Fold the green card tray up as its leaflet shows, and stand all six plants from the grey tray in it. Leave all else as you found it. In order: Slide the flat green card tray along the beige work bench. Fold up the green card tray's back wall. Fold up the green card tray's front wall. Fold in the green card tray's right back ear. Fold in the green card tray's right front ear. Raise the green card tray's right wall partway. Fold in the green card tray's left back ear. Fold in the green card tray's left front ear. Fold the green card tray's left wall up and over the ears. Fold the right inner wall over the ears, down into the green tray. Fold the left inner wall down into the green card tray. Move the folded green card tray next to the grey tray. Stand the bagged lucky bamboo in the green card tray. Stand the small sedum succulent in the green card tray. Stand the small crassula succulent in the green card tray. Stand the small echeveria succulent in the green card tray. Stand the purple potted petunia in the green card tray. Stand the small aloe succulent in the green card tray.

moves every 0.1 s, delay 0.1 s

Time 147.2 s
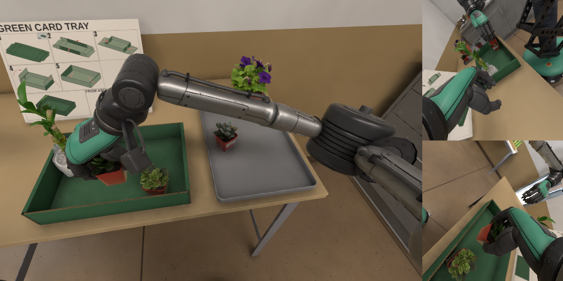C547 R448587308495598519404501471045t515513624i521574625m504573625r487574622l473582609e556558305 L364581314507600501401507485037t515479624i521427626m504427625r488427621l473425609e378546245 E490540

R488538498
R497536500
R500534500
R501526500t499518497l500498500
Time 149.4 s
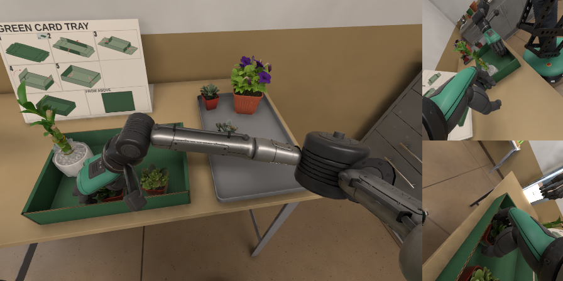C547 R443609308494598520404500471066t515506624i521587625m504588625r487588622l473590609e551568300 L364581314507600501401507485037t515479624i521427626m504427625r488427621l473425609e378546245 E490540

R502465493
R503464493i500501500r500501500
R506465496500502500500
R513468500500505501500t500498500i500503500m500502500r500503500l500502499
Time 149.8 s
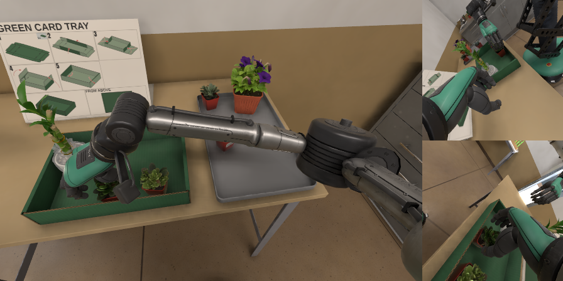C547 R444596305494598520404500471066t515506624i521587625m504588625r487588622l473590609e552563303 L364581314507600501401507485037t515479624i521427626m504427625r488427621l473425609e378546245 E490540

R526471511498512503500
R540476522497520504500t500497500m500503500l500503499
R548484528497524505500t500497500i500502500r500502500
R550491530497526506500t500497500i500502500m500503500r500502500l499505498
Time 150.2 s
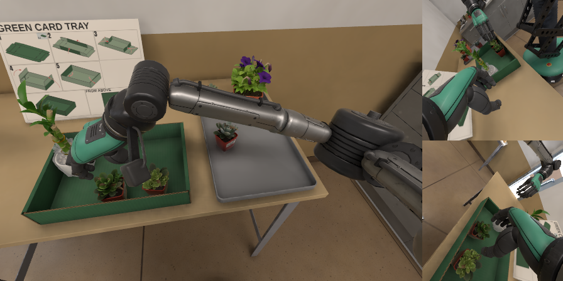C547 R452585308493598519401496484070t515504625i521590625m504589625r487590622l473589609e562560304 L364581314507600501401507485037t515479624i521427626m504427625r488427621l473425609e378546245 E490540

R550497532497527506500i500502500
R549501533496527505500t500498500i500502500m500502500r500502500l499503499e548499481
R549504533496527505500
R550505533497526506500t500498500i500502500m500502500r500502500
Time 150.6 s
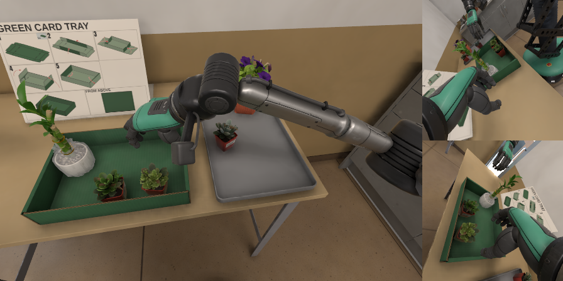C547 R476581322491598517405487527076t515501625i521592625m504592625r487593622l473592608e583561297 L364581314507600501401507485037t515479624i521427626m504427625r488427621l473425609e378546245 E490540

R549506532497525506500l500502499
R546506532497523505500
R542507530498520504500
R539508529498517503500
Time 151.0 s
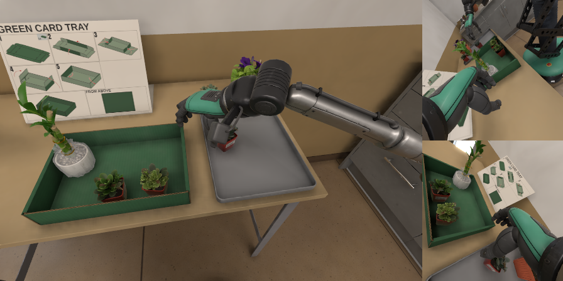C547 R496584336489598516423481561080t515499624i521594625m504594625r487594622l473594607e599560287 L364581315507600501401507485037t515479624i521427626m504427625r488427621l473425609e377546245 E490540

R538509528498516503500
R535509526499515503500
R522505516500509501500
R508502506500503500500
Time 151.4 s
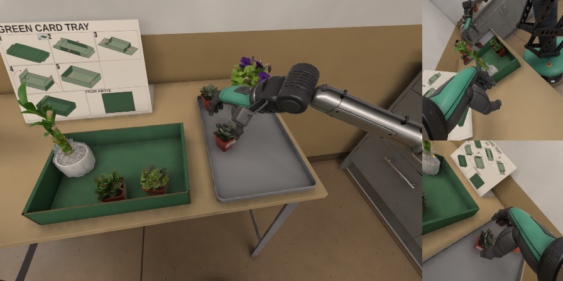C547 R513588348487598517441479578080t515499624i521594625m504594625r487594622l473593608e607558280 L364581315507600501401507485037t515479624i521427626m504427625r488427621l473425609e378546245 E490540

hold
hold
R499517502500501500500e499503500
R498534506500502500500
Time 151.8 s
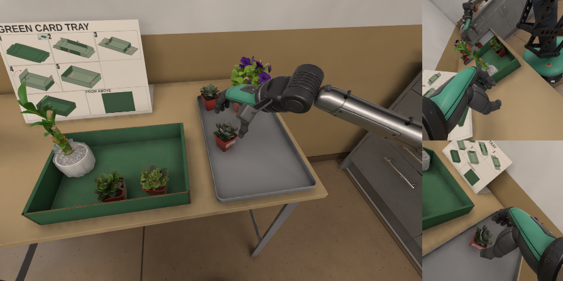C547 R515588349488598517443479579080t515499624i521594625m504594625r487594622l473593608e608558279 L364581315507600501401507485037t515479624i521427626m504427625r488427621l473425609e378546245 E490540

R497543508
R495542507t500502500i500498500m500497500r500498500l500499500
R496532505i500499500m500499500r500497500
R497519503t500508501i499496501m500498500
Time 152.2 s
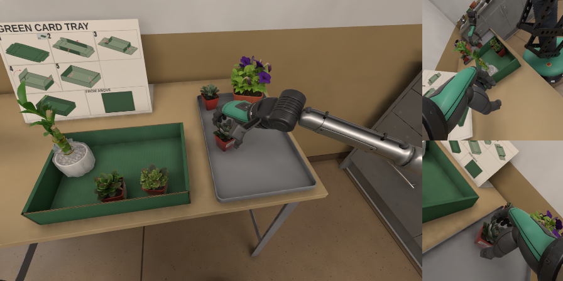C547 R513604352488598517444479580079t515499625i521594625m504594625r487594622l473592608e605563279 L364581314507600501401507485037t515479624i521427626m504427625r488427621l473425609e378546245 E490540

R499508501t500501500i499500500
Rt500506500i500497500m500498500
Rt500510500i500494500m500496500r500496500l499500500
Rt500511500
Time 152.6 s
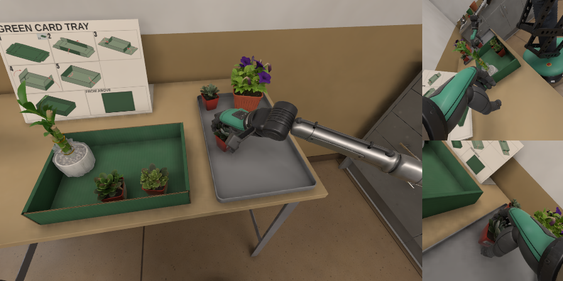C547 R513609353488598517444479580073t515504625i521592626m504592625r487592622l474589609e604565279 L364581314507600501401507485037t515479624i521427626m504427625r488427621l473425609e378546245 E490540

Rt500511500i500493500m500496500r500495500l499500500
Rt500508500i500495500
Rt501513498i500490499m500492499r500497500l499500499
Rt501514497i500490499m500492499r500492500l499495499
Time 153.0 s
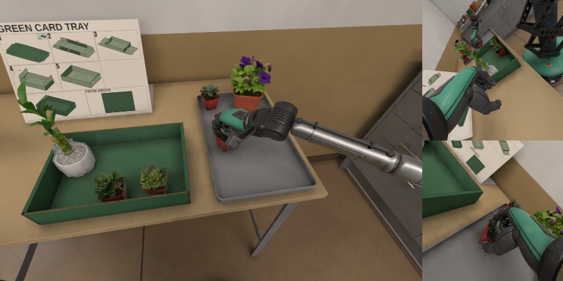C547 R513609353488598517444479580057t515514625i521584626m504587625r487586622l473586610e604565279 L364581314507600501401507485037t515479624i521427626m504427625r488427621l473425609e378546245 E490540

R500498500t501515497i500490499m500491499r500491500l499494499
R500495500t501517497i500491500m500493500r500490500l500492498
R500487500r500495500l500495499
R500477500t501518497r501498500
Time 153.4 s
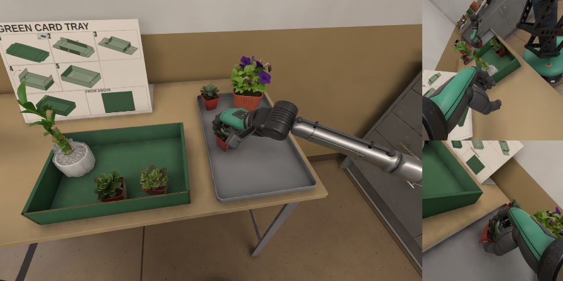C547 R513609353488598517444479580047t515516624i521578625m504579625r487579622l473578609e604565279 L364581314507600501401507485037t515479624i521427626m504427625r488427621l473425609e378546245 E490540

R500467500r501498499
R500464500
R500476500
R500491500
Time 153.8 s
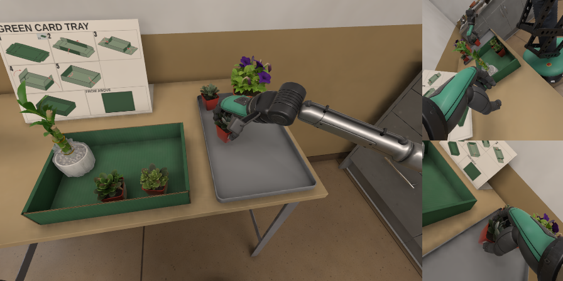C547 R513597353488598517444479580047t515515625i521577625m504578625r487578622l473575609e605561280 L364581314507600501401507485037t515479624i521427626m504427625r488427621l473425609e378546245 E490540

Rr500499500
hold
R497498497500499500500
R480489486500497500500
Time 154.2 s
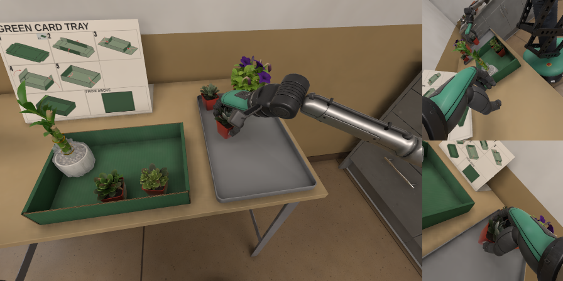C547 R513594353488598517444479580047t515515625i521577625m504578625r487579622l473575609e605561281 L364581314507600501401507485037t515479624i521427626m504427625r488427621l473425609e378546245 E490540

R462480475500494500500e483502516
R452475468500493500500e476503521
R451475467500493500500e471504523
R452476467500493500500
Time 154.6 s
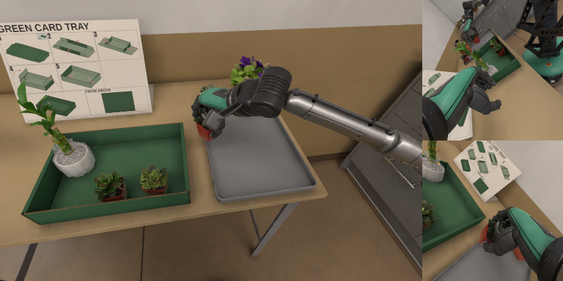C547 R497586342487598516438479575047t515515625i521577625m504578625r487579622l473575609e599562286 L364581314507600501401507485037t515479624i521427626m504427625r488427621l473425609e378546245 E490540

R452476468500492500500
R451478468500489500500
R450481467500486500500
R449486467500481500500
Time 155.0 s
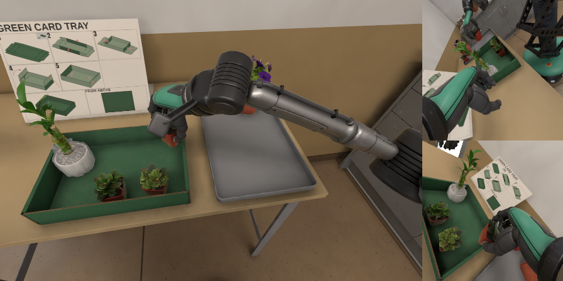C547 R476577329485598514428479566047t515515625i521577625m504578625r487579622l473575609e583563296 L364581314507600501401507485037t515479624i521427626m504427625r488427621l473425609e377546245 E490540

R449489468500476500500
R449492469500474500500e461494511
R449495470500475501500e460494509
R451504474500480501500e461498505
